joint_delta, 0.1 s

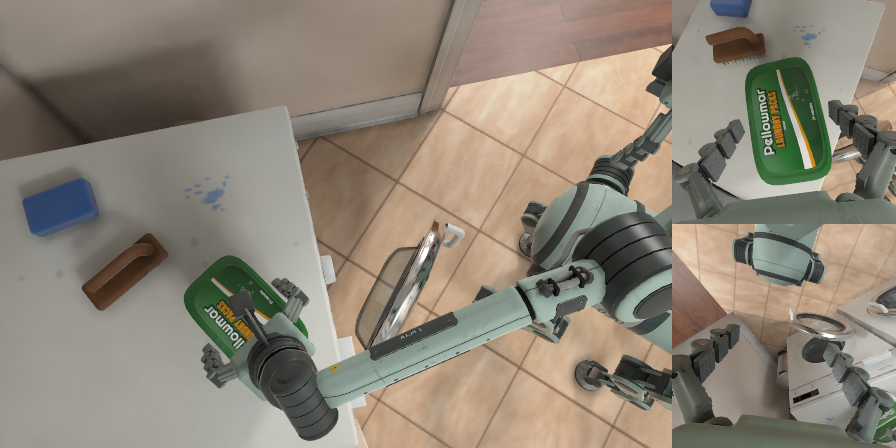R joints 136 16 -85 101 -44 96 -91, 333 49 1053, 2 1 -100, -2 100 1, 116. L joints 135 14 126 64 62 69 -78, 654 559 982, 55 -12 -83, -21 -98 0, 116. Torso joints 241. Camera 510 546 1730, 14 -22 -97, -84 -54 0

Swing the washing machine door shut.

R478478491535448442493460 L536496475508482531501500
